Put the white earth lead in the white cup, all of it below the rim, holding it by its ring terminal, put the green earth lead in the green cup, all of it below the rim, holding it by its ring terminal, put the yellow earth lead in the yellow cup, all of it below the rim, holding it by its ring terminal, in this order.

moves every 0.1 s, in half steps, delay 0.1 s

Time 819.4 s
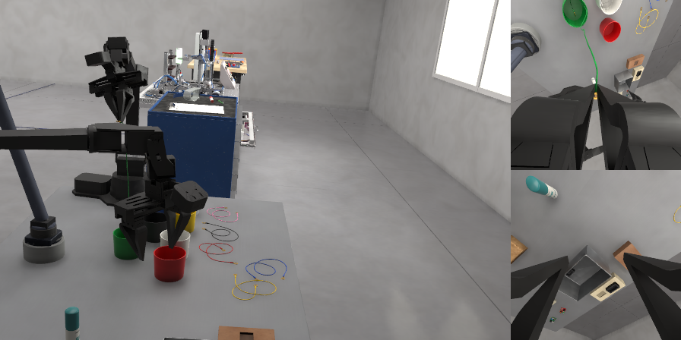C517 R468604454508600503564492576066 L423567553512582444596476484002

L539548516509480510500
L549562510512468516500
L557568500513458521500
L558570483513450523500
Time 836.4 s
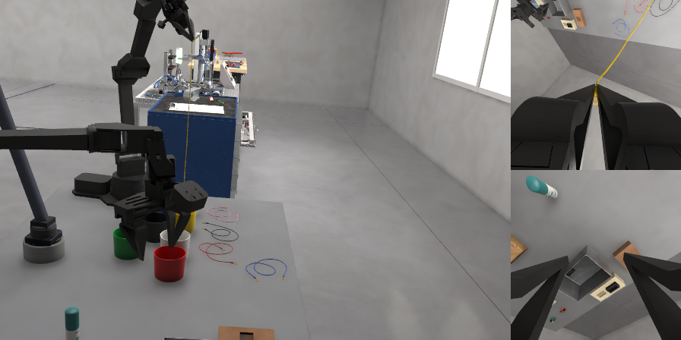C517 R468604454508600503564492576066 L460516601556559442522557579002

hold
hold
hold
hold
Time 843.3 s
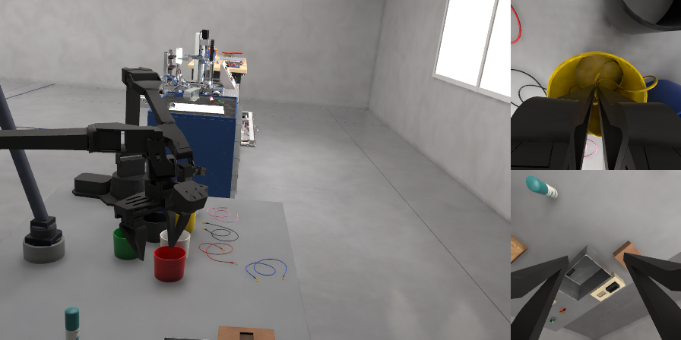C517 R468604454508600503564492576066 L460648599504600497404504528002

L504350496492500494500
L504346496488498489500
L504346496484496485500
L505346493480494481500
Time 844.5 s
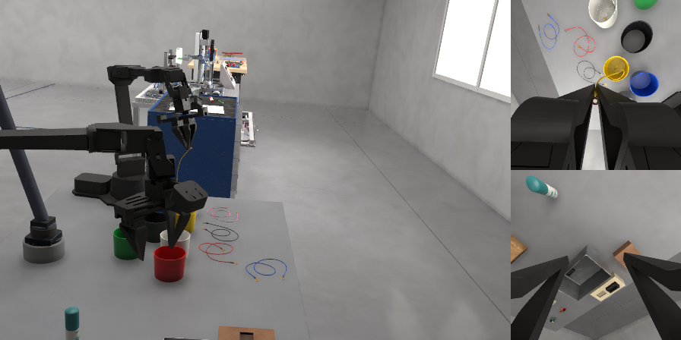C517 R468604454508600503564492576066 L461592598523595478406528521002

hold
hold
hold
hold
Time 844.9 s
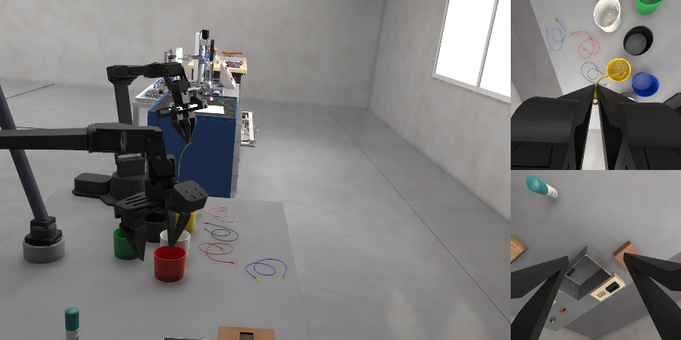C517 R468604454508600503564492576066 L461589598524594476407530521002

hold
hold
hold
hold
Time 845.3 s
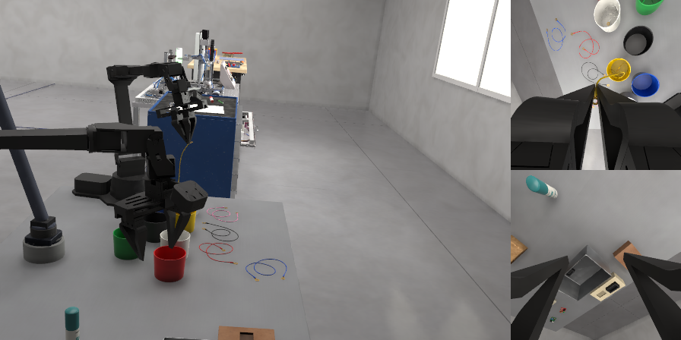C517 R468604454508600503564492576066 L461589598524594476407530521002

hold
L503488497497500497500
L507500496499498499500
L510508493500498500500
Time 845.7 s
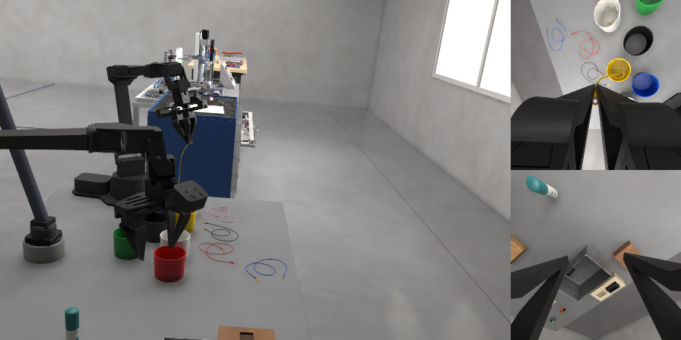C517 R468604454508600503564492576066 L461589598525594476407530521002

L513516494501498501500
L514518495503498503500
L516520499503498503500
L520534504507502505500
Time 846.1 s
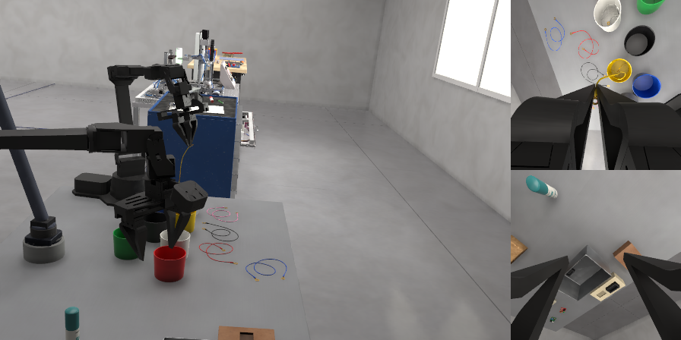C517 R468604454508600503564492576066 L462591597524594477406528521002

L525552507510508505500
L530570513515520505500
L531578520520534504500
L525580528522552504500
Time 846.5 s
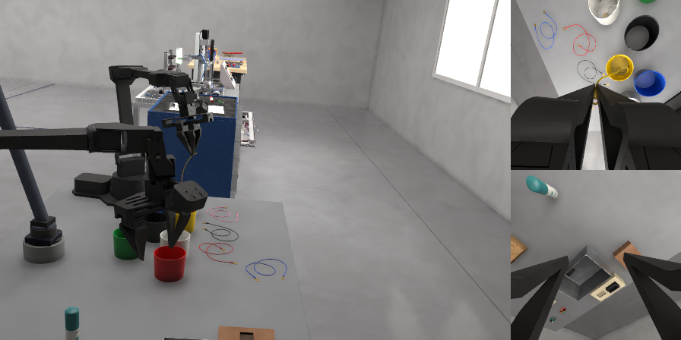C517 R468604454508600503564492576066 L465599597520596481407524526002

L514582533524566503500
L493584531524584503500
L475586523522598504500
L459586508520614501500
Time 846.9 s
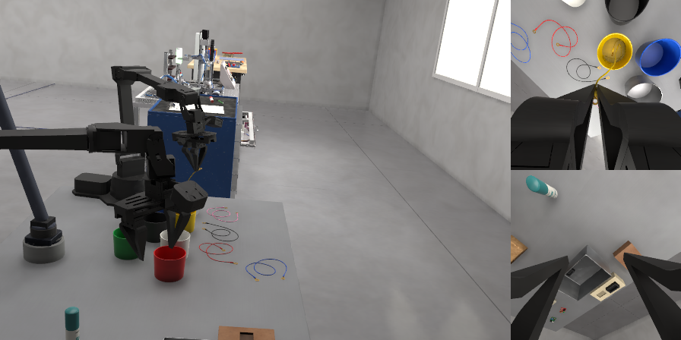C517 R468604454508600503564492576066 L467612602512599489422517560002

L451588493516624499500
L452588476513630496500
L461590465509628495500
L486588464506616495500
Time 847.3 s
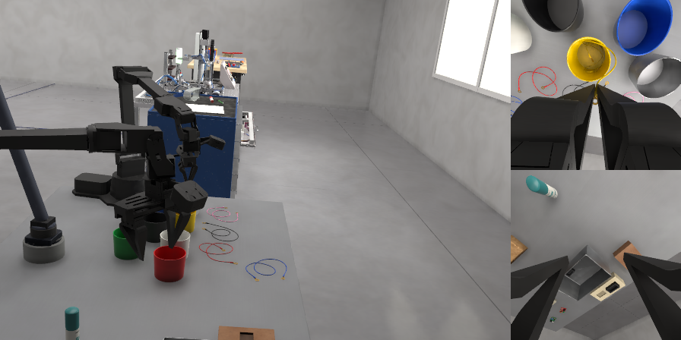C517 R468604454508600503564492576066 L461626602506600494477508597002

L510586469505600493500
L522586483503580495500
L520584495502564493500
L517570504502544496500
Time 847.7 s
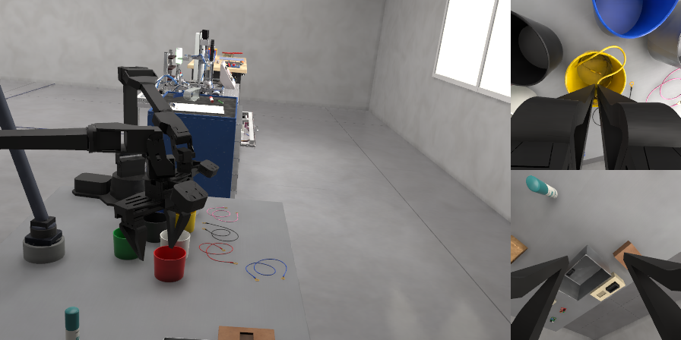C517 R468604454508600503564492576066 L460640597505600494537504593002

L512552505500526497500
L508530503500514497500
hold
L503502500499502499500
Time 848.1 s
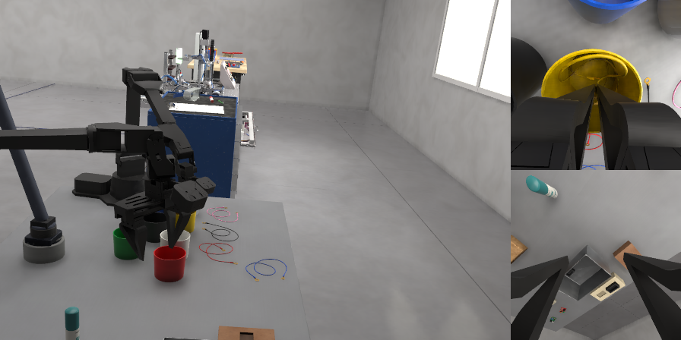C517 R468604454508600503564492576066 L461650598505600494555502584002

hold
L503498500499500499511
hold
hold
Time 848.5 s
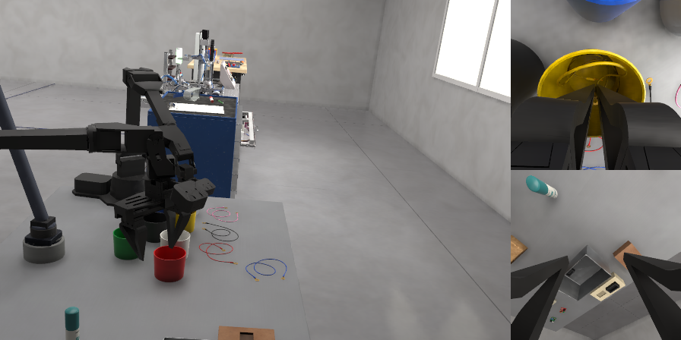C517 R468604454508600503564492576066 L461651598505600494555502583003

hold
hold
hold
hold
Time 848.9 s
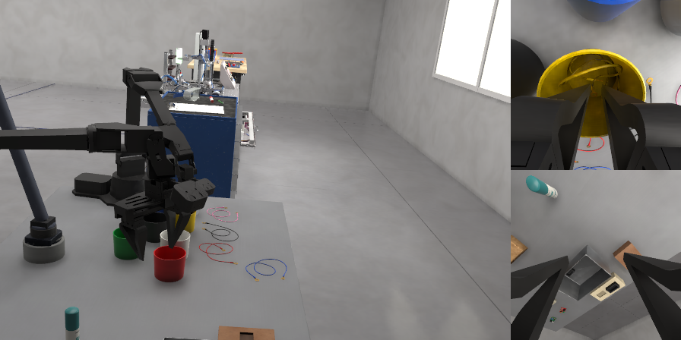C517 R468604454508600503564492576066 L462651598505600494555502583013

L506474497497500497500
L509450495496500496500
L507418493
L506388492
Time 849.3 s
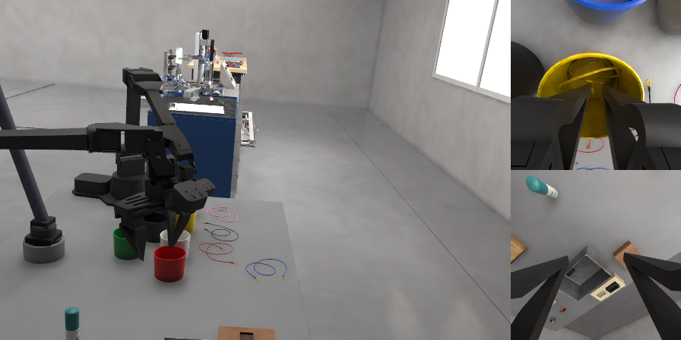C517 R468604454508600503564492576066 L461650598504600495555502583013

L498370504
L485366519493500495500
L468376537
L456394550495500497500
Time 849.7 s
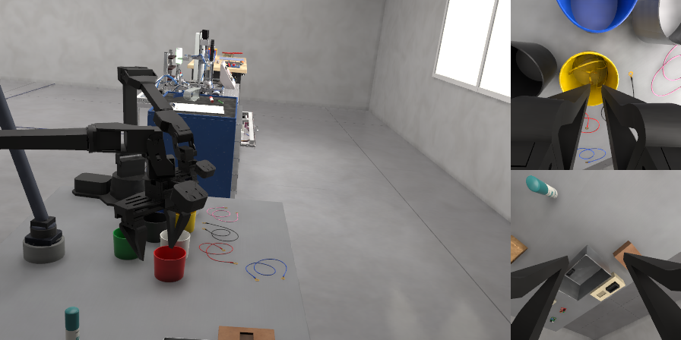C517 R468604454508600503564492576066 L460635600505600494555502583013

L455412551
L456432550
L467452541499500499500
L476464530
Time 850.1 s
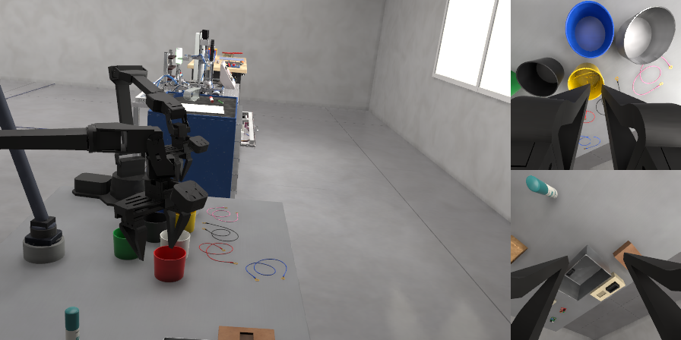C517 R468604454508600503564492576066 L453621607506600493555503583013

hold
hold
hold
hold
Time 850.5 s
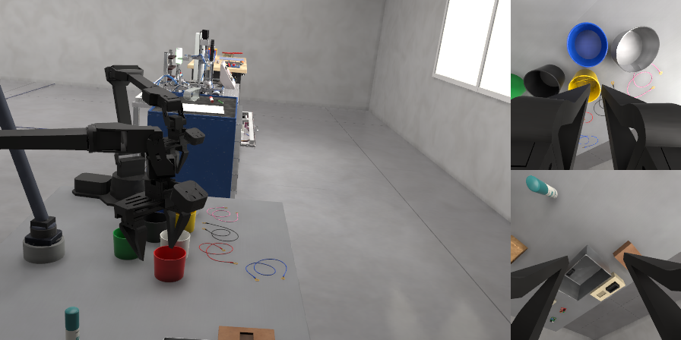C517 R468604454508600503564492576066 L450618610505600493555503583013

L500492503
hold
hold
hold
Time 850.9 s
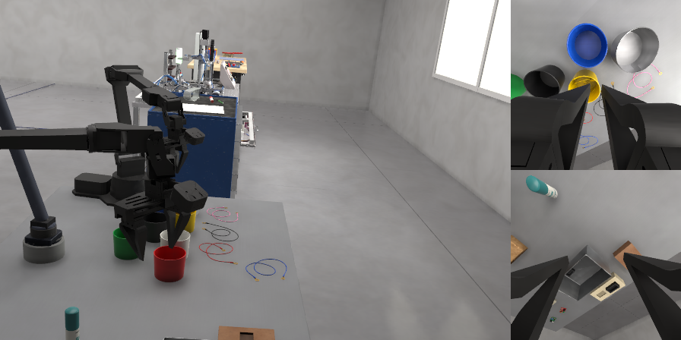C517 R468604454508600503564492576066 L450618610505600493555503583013

hold
hold
hold
hold
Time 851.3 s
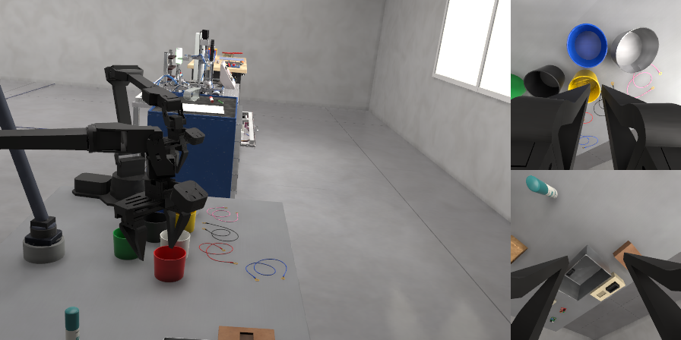C517 R468604454508600503564492576066 L450618611505600493555503583013

done
